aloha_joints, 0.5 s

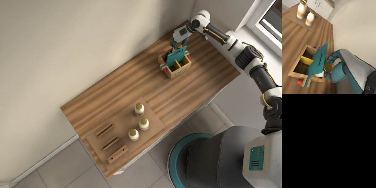R joints 20 60 62 85 -73 -60, 428 -603 972, 2 -1 -100, 85 53 1, 29, tips 14 23 124, 24 67 126, 7 67 125, -11 43 56, -22 42 51. Torso joints 445. Base. Camera 462 125 2170, 9 -30 -95, -97 -23 -2
[0.352, 1.048, 1.087, 1.491, -1.280, -1.040, 0.30, 0.014, 0.023, 0.124, 0.024, 0.067, 0.126, 0.007, 0.067, 0.125, -0.011, 0.043, 0.056, -0.022, 0.042, 0.051, 0.445, 0.000, 0.000, 0.000]

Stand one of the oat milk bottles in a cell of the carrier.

[0.417, 0.977, 0.967, 1.434, -1.302, -1.165, 0.15, 0.017, 0.051, 0.115, 0.021, 0.050, 0.121, 0.006, 0.054, 0.120, -0.010, 0.043, 0.056, -0.022, 0.041, 0.051, 0.445, 0.000, 0.000, 0.000]
